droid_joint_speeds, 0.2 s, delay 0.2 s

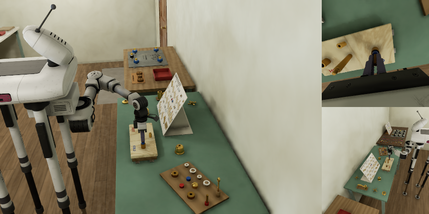R joints -87 102 88 139 81 82 128, 542 89 110, 0 0 -100, -1 -100 0, 9. Torso joints 673. Base. Camera 508 -1268 1027, 9 88 -47, 99 -12 -3

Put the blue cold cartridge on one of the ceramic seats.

[0.01, -0.01, 0.04, -0.01, 0.04, -0.02, 0.00, 0.80, 0.000, 0.000, 0.000, 0.00]
